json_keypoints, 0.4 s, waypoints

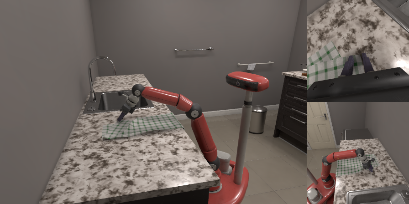R 337 -496 927, 20 -53 -83, -93 -35 0, 26. Camera 1134 317 1415, -77 -54 -33, -57 82 -3
{"arm": {"points": [312.6, -432.8, 1026.1, 358.4, -487.9, 927.0, 315.0, -504.4, 927.0]}}

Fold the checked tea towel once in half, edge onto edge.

{"arm": {"points": [320.7, -430.0, 1024.7, 354.1, -489.5, 925.5, 335.1, -496.7, 925.5]}}
